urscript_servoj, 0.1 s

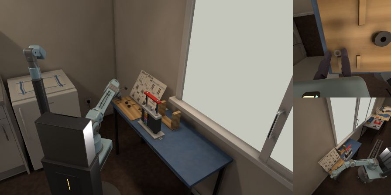R joints 4 76 34 44 -75 69 -131, 809 44 28, 26 -21 -94, -62 -78 1, 28. Torso joints 449. Base. Camera -909 -572 1108, 85 17 -50, 22 -98 3
servoj([0.0719, 1.3295, 0.6018, 0.7712, -1.3133, 1.2105, -2.2803])
rq_move(155)
set_torso([0.449])
set_base([0.000, 0.000, 0.0000])

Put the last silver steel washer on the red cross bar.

servoj([0.0711, 1.3402, 0.6028, 0.7595, -1.3089, 1.2110, -2.2887])
set_base([0.000, 0.000, 0.0001])
